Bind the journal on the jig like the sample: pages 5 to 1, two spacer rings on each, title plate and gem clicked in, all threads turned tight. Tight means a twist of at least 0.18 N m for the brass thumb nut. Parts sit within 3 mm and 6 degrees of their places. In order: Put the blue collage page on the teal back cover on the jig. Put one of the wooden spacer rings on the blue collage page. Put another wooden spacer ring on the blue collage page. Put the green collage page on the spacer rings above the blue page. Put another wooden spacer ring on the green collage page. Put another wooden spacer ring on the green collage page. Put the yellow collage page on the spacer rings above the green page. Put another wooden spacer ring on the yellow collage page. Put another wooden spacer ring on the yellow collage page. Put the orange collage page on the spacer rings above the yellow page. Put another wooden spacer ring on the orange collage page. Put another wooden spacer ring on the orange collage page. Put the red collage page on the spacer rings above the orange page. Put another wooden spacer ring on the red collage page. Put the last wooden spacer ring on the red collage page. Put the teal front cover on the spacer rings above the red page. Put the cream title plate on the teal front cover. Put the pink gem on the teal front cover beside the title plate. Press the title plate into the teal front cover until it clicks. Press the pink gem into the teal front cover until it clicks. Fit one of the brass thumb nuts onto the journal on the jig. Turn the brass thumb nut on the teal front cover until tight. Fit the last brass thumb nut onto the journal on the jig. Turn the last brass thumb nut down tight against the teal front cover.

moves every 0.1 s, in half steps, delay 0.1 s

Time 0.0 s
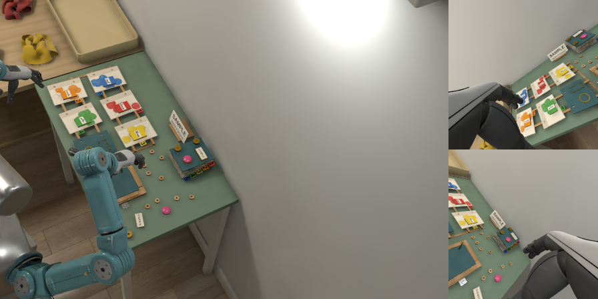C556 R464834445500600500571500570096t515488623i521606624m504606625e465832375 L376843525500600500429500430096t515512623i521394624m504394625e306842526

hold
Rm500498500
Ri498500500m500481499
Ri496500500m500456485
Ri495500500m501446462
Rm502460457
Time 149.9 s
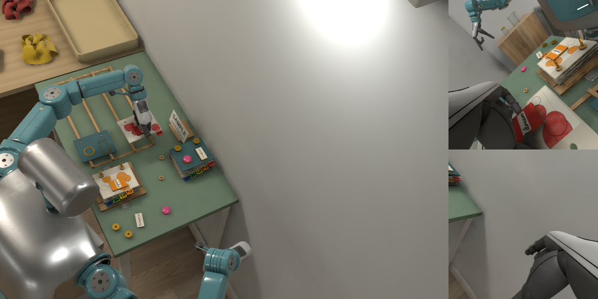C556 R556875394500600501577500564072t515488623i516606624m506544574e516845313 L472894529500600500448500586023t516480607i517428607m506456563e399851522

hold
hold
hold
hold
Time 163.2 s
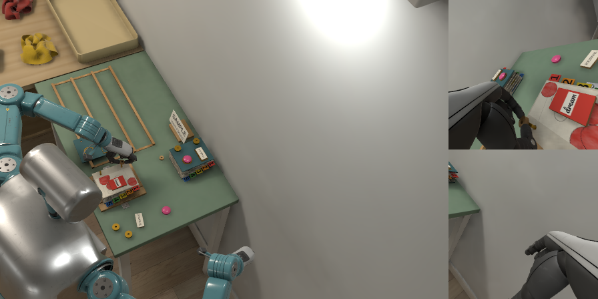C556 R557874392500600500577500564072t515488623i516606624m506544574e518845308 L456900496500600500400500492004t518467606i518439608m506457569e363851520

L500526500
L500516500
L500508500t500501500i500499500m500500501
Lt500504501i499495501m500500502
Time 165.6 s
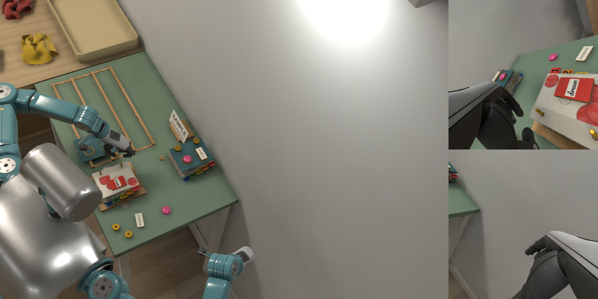C556 R557874392500600500577500564072t515488623i516606624m506544574e518845308 L452898504500600500400500506013t518473606i517433607m506456574e357849519

L475534551500528500500
L487522527500516500500
L495508509
hold
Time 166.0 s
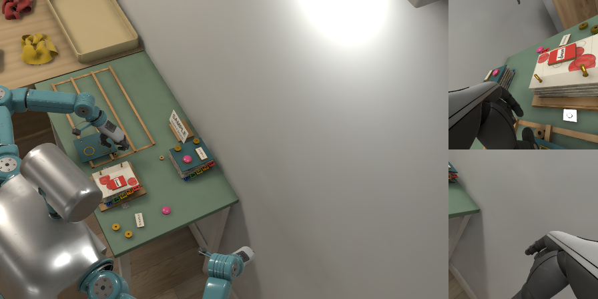C556 R557874392500600500577500564072t515488623i516606624m506544574e518845308 L447904515500600500403500526013t518473606i517433607m506456574e353851517

hold
Lt503498501i500497502m500500501
Lt523487503i498485509m499498517
Lt542469496i500454507m497473544
Lt543452482i506436493m497421543
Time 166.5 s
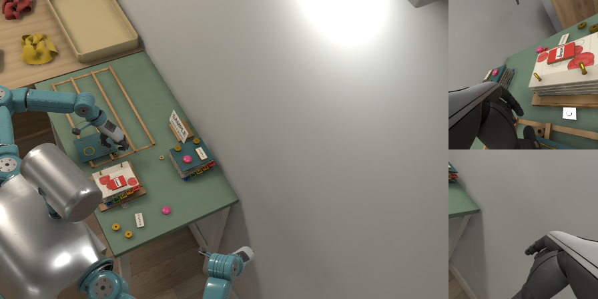C556 R557874392500600500577500564072t515488623i516606624m506544574e518845308 L447904515500600500403500526012t525470608i517428612m506457579e353851517

Lt523444470i507445481m499402513
Lt498452470i509471482m501421481
Li506489490
Lt490489493i502500500m501490491
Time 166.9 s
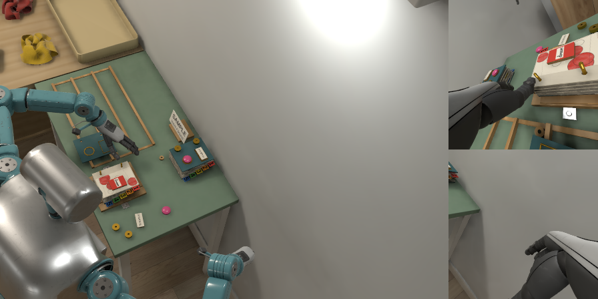C556 R557874392500600500577500564072t515488623i516606624m506544574e518845308 L447904515500600500403500526035t569409582i523360601m504359614e353851517

Lt496506505i495522519m499519513
Lt494521512i491554530m499567520
Lt485535512i492581522m501598489
Lt472543502i497566508m503578458
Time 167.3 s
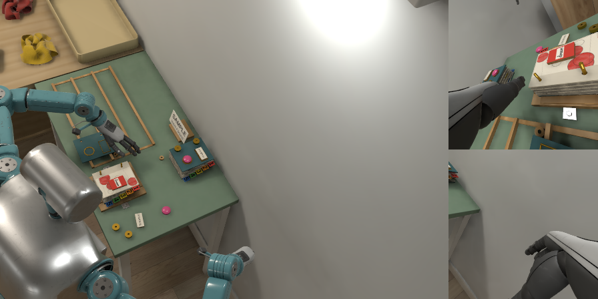C556 R557874392500600500577500564072t515488623i516606624m506544574e518845308 L447904515500600500403500526012t556406582i520381618m503377622e353851517

Lt472537494i500537498m503537453
Lt480524494
Lt491509498i500504499m500502491
Lt496504498i500503499
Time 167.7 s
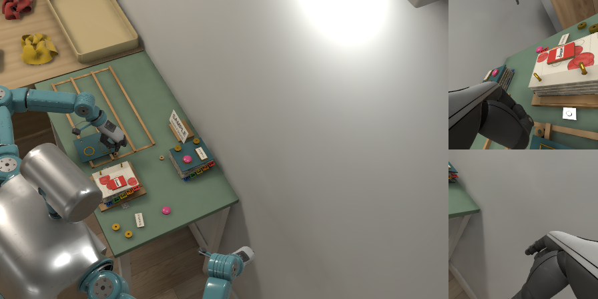C556 R557874392500600500577500564072t515488623i516606624m506544574e518845308 L447904515500600500403500526000t526451582i516446626m506456577e353851517

L498506500t497502498i501505499
L494518501
L490528501
L488528502t500501500
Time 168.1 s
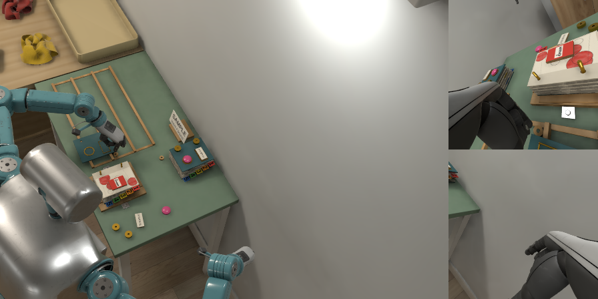C556 R557874392500600500577500564072t515488623i516606624m506544574e518845308 L446906515500600500404500526000t521455580i517451625m506456574e353851517

L492524501
L496518501
L502512500
L502508500
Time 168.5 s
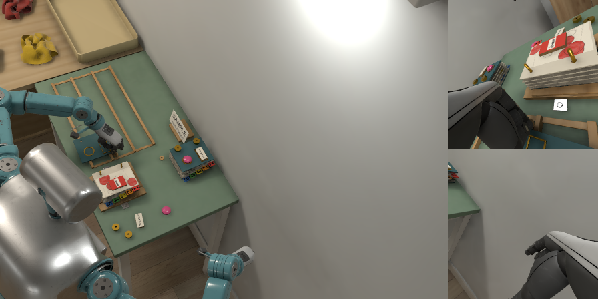C556 R557874392500600500577500564072t515488623i516606624m506544574e518845308 L445911516500600500403500526000t521456580i518453624m506456574e352853517

L504508502
L507506505
L511504507
L513504508
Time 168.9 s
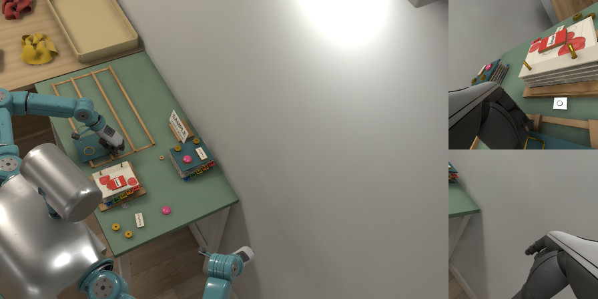C556 R557874392500600500577500564072t515488623i516606624m506544574e518845308 L445913516500600500403500526000t521456580i518453624m506456574e353853517

L513502508
L513502508
L515502510
L515500510e514498504
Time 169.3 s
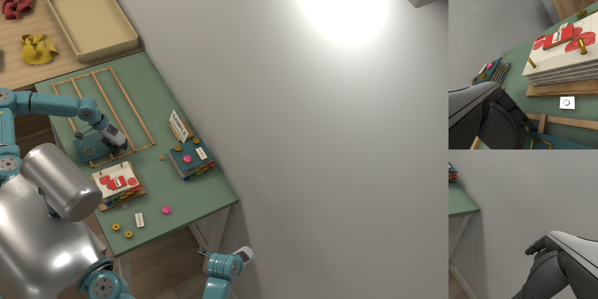C556 R557874392500600500577500564072t515488623i516606624m506544574e518845308 L448913518500600500403500526000t521456580i518454624m506456574e356854518

L511500507i499497501e512494503
hold
Li500499500
hold
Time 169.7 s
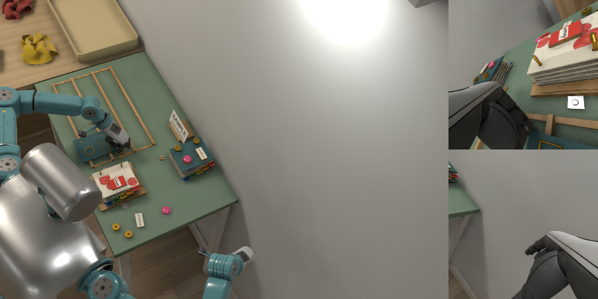C556 R557874392500600500577500564072t515488623i516606624m506544574e518845308 L451913519500600500404500526000t521456580i517452625m506456574e358853519

hold
L502492502i500501500
L504486502i500502500
L511482505i500501500
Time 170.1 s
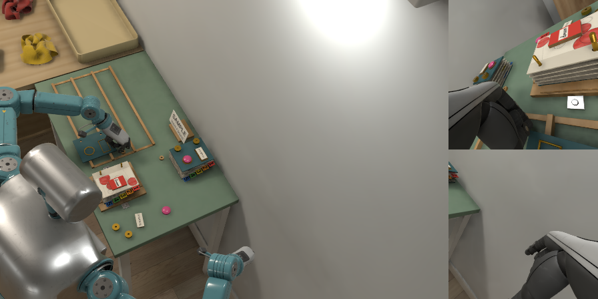C556 R557874392500600500577500564072t515488623i516606624m506544574e518845308 L451913519500600500403500526000t521456580i517452624m506456574e358853519

L517484506i500499500
L513490506
hold
Li500498501
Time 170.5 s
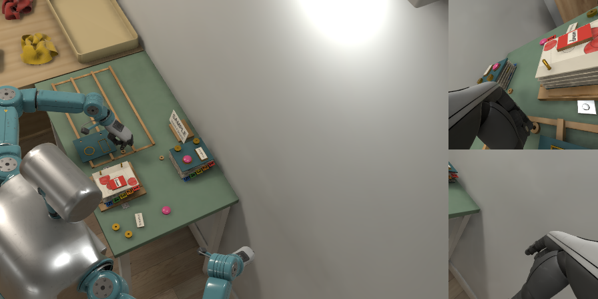C556 R557874392500600500577500564072t515488623i516606624m506544574e518845308 L453910520500600500403500526000t521456580i518454624m506456574e361853519

Li500498501
hold
L502506500i499499500
L504516499
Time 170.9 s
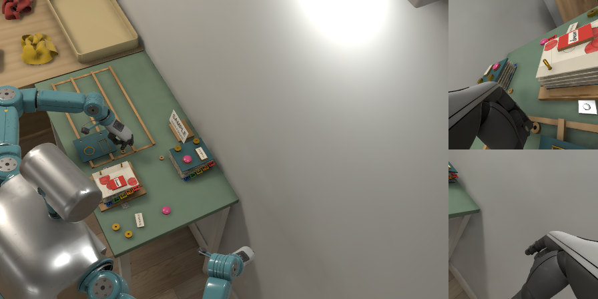C556 R557874392500600500577500564072t515488623i516606624m506544574e518845308 L453910520500600500403500526000t521456580i518453624m506456574e361853519

L504522499
L502518500
L499510504i500498501
L497504508
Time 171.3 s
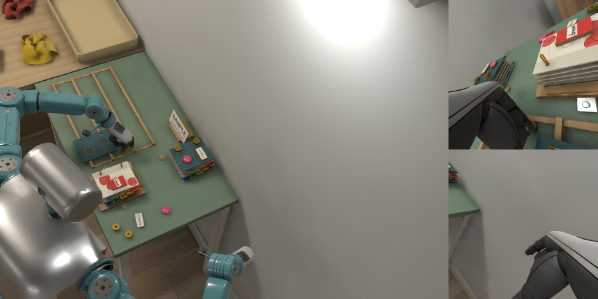C556 R557874392500600500577500564072t515488623i516606624m506544574e518845308 L454913520500600500404500526000t521456580i518455624m506456574e362854519

L492502513
L490502519i499498501
L489502523i499498501
L489502527
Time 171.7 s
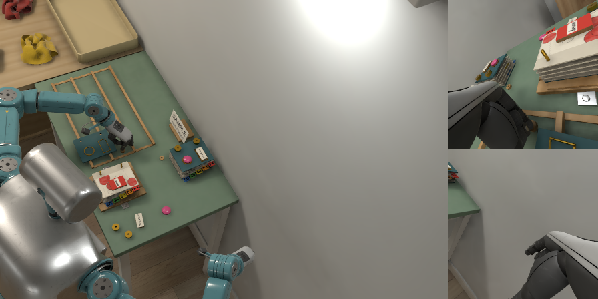C556 R557874392500600500577500564072t515488623i516606624m506544574e518845308 L453913523500600500403500526000t521456580i518453624m506456574e361854519

L489502527
L489502525i500498501
L492502519
L494502515
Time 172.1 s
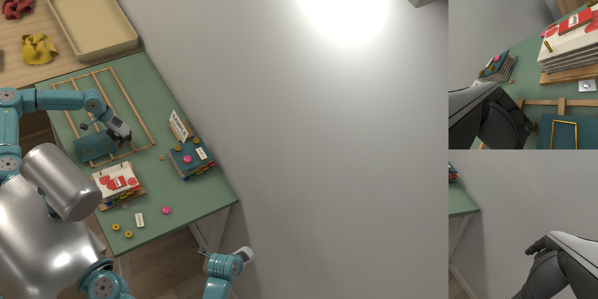C556 R557874392500600500577500564072t515488623i516606624m506544574e518845308 L451913528500600500403500526000t521456580i517453624m506456574e360854519

L497500510i499498501
L498494504
L500488500500506500500
L502484500500518498500i499500500
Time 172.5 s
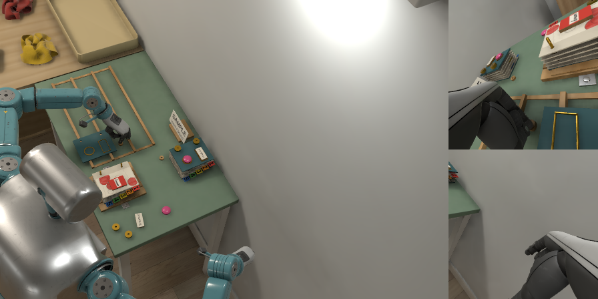C556 R557874392500600500577500564072t515488623i516606624m506544574e518845308 L449913530500600500403500526000t521456580i517451625m506456574e360854519

L502486500500528498500i500501500
L500490498500530500500
L500488500500530500500e523494507
L500488500500530500500i500499500
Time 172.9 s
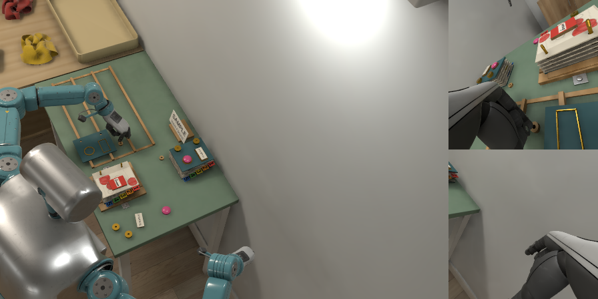C556 R557874392500600500577500564072t515488623i516606624m506544574e518845308 L450910530500600500409500542000t521456580i517453624m506456574e362855520

L500488500500530500500
L500490500500530502500
L502492500500522502500i500501500
L502496500500512500500i500502500
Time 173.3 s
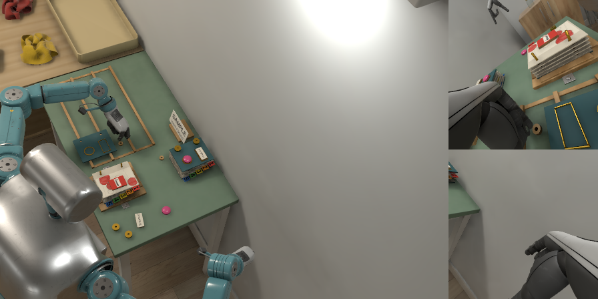C556 R557874392500600500577500564072t515488623i516606624m506544574e518845308 L449908530500600500421500561000t521456580i517452624m506456574e367854521

Li500501500
Li500499500
hold
hold
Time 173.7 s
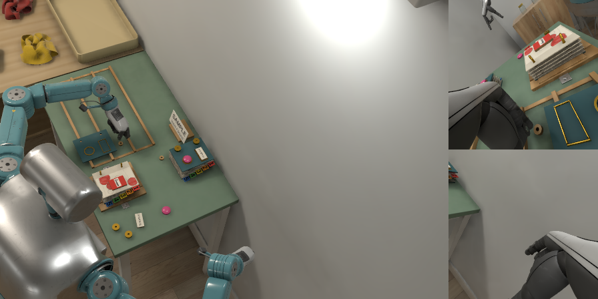C556 R557874392500600500577500564072t515488623i516606624m506544574e518845308 L450907530500600500424500565000t521456580i517453624m506456574e369854521

Lt500499507i499489503
Lt498507528i497470505
Lt496530542i497452502
Lt495549534i498451497
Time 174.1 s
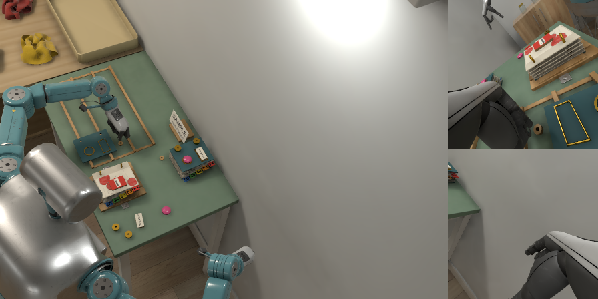C556 R557874392500600500577500564072t515488623i516606624m506544574e518845308 L450907530500600500424500565000t521456591i517444627m506456574e369854521

Lt496547515i500465495
hold
Lt500512497
hold
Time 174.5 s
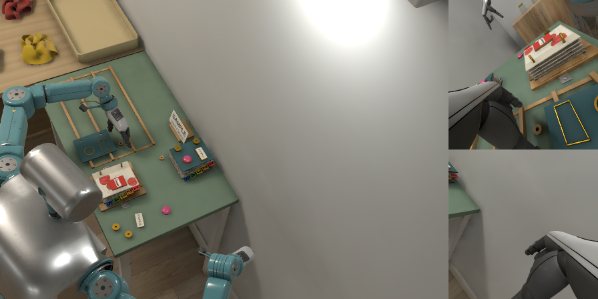C556 R557874392500600500577500564072t515488623i516606624m506544574e518845308 L450907530500600500424500565066t515508624i515397625m506456574e369854521

hold
Lt500501500
L502498500500508500500t500490502i500505502
L508496501500524500500t500484501i500510501
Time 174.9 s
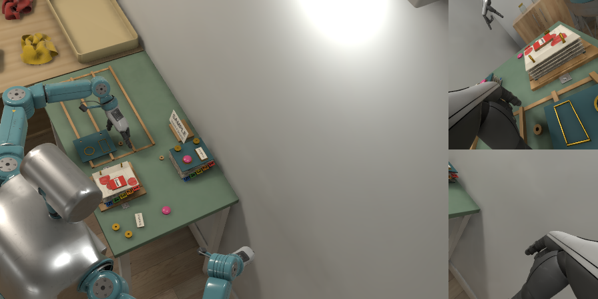C556 R557874392500600500577500564072t515488623i516606624m506544574e518845308 L450907530500600500424500565072t515512623i515395624m506456574e369854521

L514498502500534500500t500485499i500512501
L514502502500534500500t500490493i500511496
L510512501500526500500t500490487i500512489
L504528502t500490485i500513483
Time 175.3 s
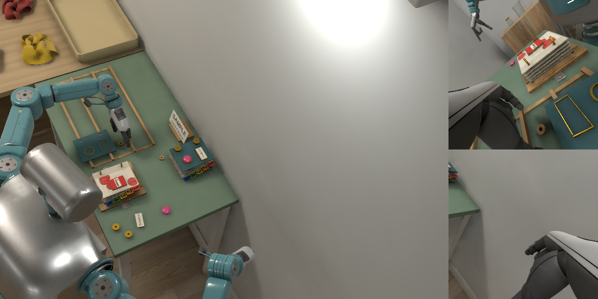C556 R557874392500600500577500564072t515488623i516606624m506544574e518845308 L452907530500600500438500579047t516494622i515409625m506456574e376855521

L500534502t501490489i501510487
L500520500t501488494i501510493
Lt501490498i502510499
Lt500496499i501505500
